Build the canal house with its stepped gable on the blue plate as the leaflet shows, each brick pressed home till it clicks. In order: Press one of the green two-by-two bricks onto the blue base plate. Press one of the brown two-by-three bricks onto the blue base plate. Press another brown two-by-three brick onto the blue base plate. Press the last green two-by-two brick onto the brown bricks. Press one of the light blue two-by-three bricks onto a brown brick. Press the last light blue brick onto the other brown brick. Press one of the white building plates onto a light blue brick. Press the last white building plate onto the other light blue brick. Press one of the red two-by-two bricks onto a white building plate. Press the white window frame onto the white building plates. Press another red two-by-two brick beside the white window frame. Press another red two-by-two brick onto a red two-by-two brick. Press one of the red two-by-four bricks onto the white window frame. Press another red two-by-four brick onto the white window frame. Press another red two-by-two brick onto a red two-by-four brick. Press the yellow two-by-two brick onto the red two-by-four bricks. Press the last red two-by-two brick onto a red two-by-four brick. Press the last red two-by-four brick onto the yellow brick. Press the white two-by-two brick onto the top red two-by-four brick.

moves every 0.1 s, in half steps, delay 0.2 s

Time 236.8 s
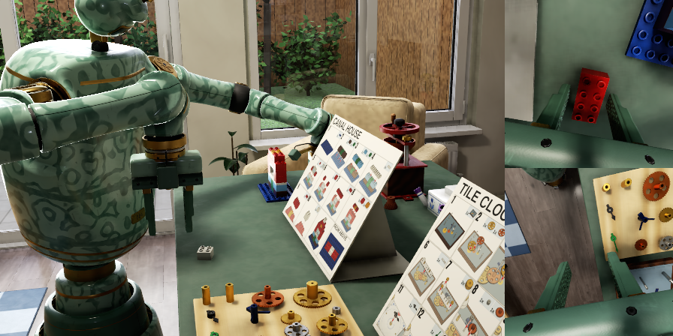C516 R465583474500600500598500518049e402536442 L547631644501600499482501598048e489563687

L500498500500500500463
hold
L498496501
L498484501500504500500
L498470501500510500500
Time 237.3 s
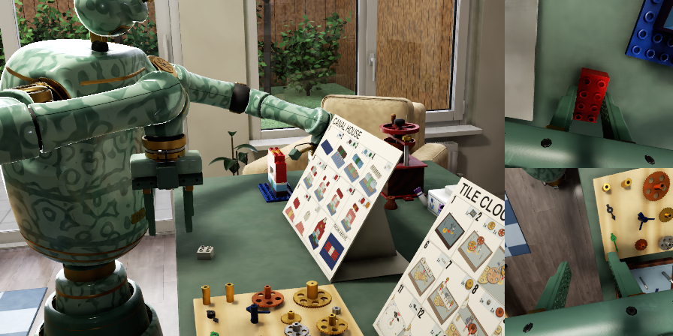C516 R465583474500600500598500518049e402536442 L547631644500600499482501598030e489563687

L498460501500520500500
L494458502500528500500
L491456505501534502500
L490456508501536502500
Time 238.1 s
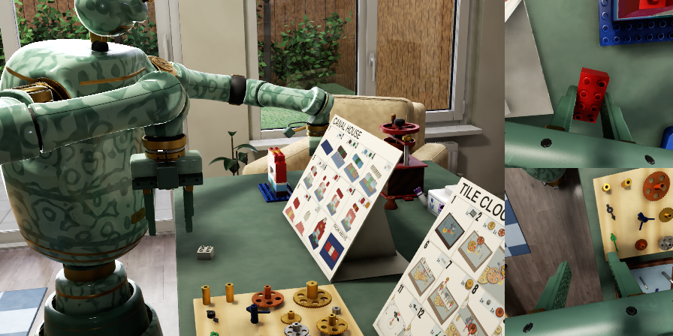C516 R465583474500600500598500518049e402536442 L545615646501600499520501598030e486556692

L480460514499536503500
L478460515501534502500
L476462516500534500500
L477464517500536500500
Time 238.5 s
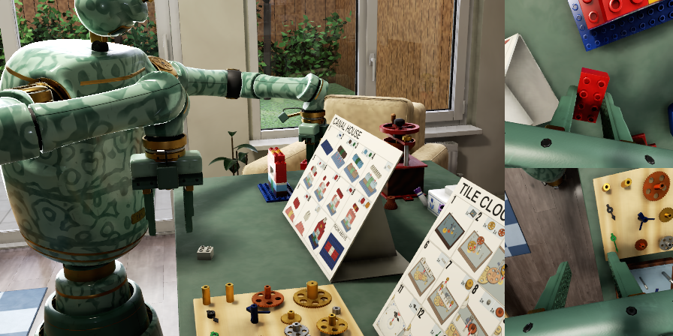C516 R465583474500600500598500518049e402536442 L540606649500600499547501588030e483552695

L473466519501536502500
L471470520501534502500
L470472522500534500500
L466476524498536501500
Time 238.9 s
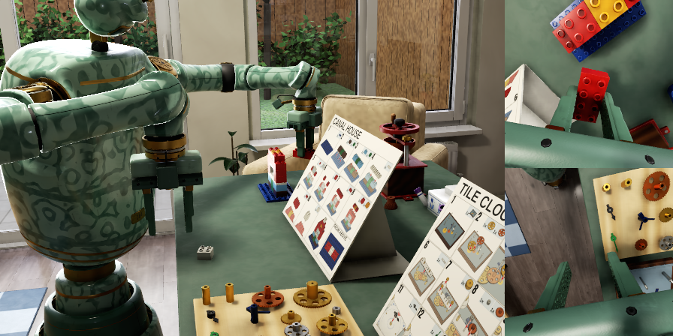C516 R465583474500600500598500518049e402536442 L535598653500600500569500573030e478547700

L464482524499536503500
L462488525501536502500
L462494525500536500500
L463498527500534500500
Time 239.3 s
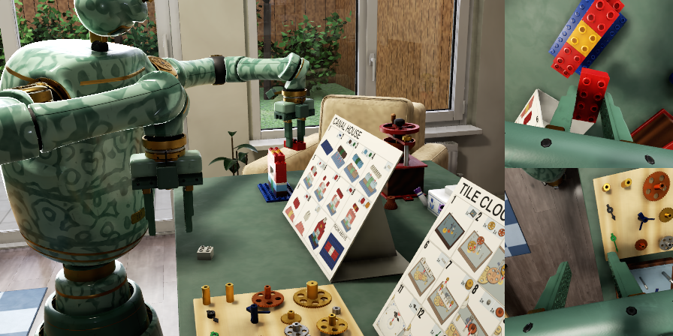C516 R465583474500600500598500518049e402536442 L528594659500600500586500551030e470541704

L463502527500534500500
L466506524500532500500
L475510518498526501500
L483512513501520502500
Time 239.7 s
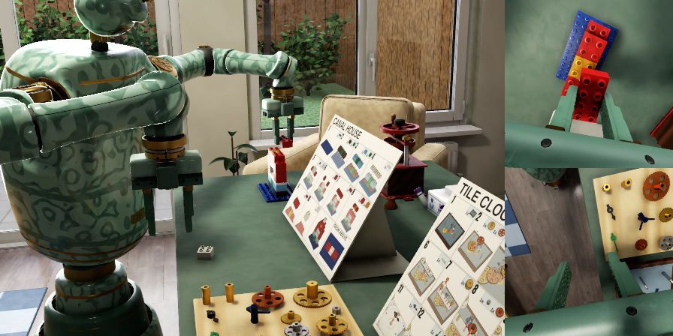C516 R465583474500600500598500518049e402536442 L520594664500600500596500527030e460534708

L491506505501510502500
L496500501500502500500
hold
hold
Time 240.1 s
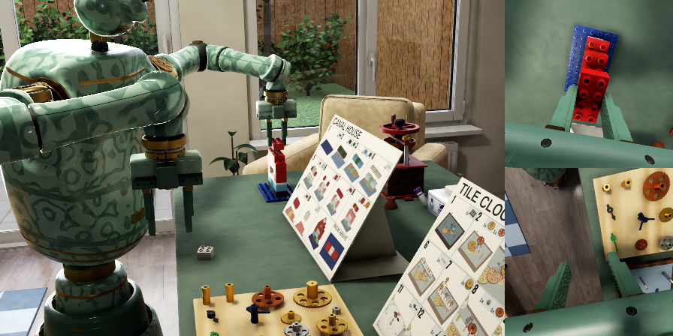C516 R465583474500600500598500518049e402536442 L517596666500600500599500515030e458533708

L499506503499500498500
L499512503497500499500
L498510501497500499500
L498508501
